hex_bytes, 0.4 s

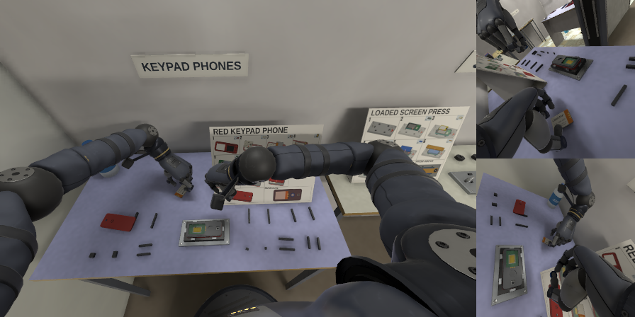R -51 479 280, 2 100 -2, -79 3 61, 3, tips 18 33 107, 18 59 108, 7 44 67, -10 42 60, -21 41 54. L -210 582 365, -4 100 -9, -91 0 42, 21, tips 17 -22 106, 17 -71 107, 6 -43 74, -10 -40 66, -21 -39 60. Base. Head -19 49. Camera 607, 0 75 66, 100 0 0

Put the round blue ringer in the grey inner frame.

ABA79FB2C7C68FD9A0FFF8008008008008008008008008008008008008008008007FE805804800800800C8E800800800800800800800800800800800800800800800800800800800800
